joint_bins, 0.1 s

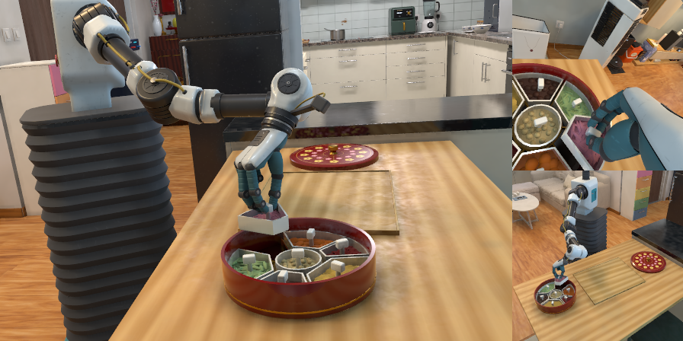R joints 28 55 49 14 -108 128, 254 -754 888, 3 -13 -99, -96 -28 1, 7, tips 15 36 124, 24 58 125, 7 58 125, -10 43 56, -22 42 51. Torso joints 339. Base. Camera -13 -1591 1215, 28 92 -28, 95 -31 -8

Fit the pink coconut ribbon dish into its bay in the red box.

130 125 122 125 133 128 0 128 128 128 128 128 128 128 128 128 128 128 128 128 128 128 128 128 128 128
